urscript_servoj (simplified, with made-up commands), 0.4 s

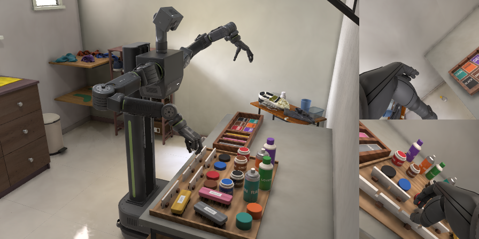R joints 108 105 -120 121 -117 45 -154, 411 -437 93, 5 0 -100, 100 0 5, 17, tips 12 24 104, 20 54 105, 5 55 105, -9 34 55, -18 32 50. L joints 162 79 -131 121 92 -81 40, 429 331 345, 0 0 -100, -100 0 0, 81, tips 13 10 103, 18 -89 104, 3 -90 105, -11 -90 102, -24 -88 86. Torso joints 683. Base. Camera 841 -1594 734, -37 85 -37, 92 39 0
right: servoj([1.8913, 1.8354, -2.0984, 2.1191, -2.0480, 0.7768, -2.6799])
right: rq_move(200)
right: set_thumb([0.012, 0.024, 0.104])
right: set_index([0.020, 0.054, 0.105])
right: set_middle([0.005, 0.055, 0.105])
right: set_ring([-0.009, 0.034, 0.055])
right: set_little([-0.018, 0.032, 0.050])
left: servoj([2.8257, 1.3745, -2.2886, 2.1197, 1.6057, -1.4131, 0.7019])
left: rq_move(0)
left: set_thumb([0.013, 0.010, 0.103])
left: set_index([0.018, -0.089, 0.104])
left: set_middle([0.003, -0.090, 0.105])
left: set_ring([-0.011, -0.090, 0.102])
left: set_little([-0.024, -0.088, 0.086])
set_torso([0.683])
set_base([0.000, 0.000, 0.0000])

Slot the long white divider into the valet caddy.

right: servoj([1.7578, 1.7724, -2.1431, 2.0642, -2.1837, 0.6080, -2.5533])
right: set_thumb([0.012, 0.024, 0.105])
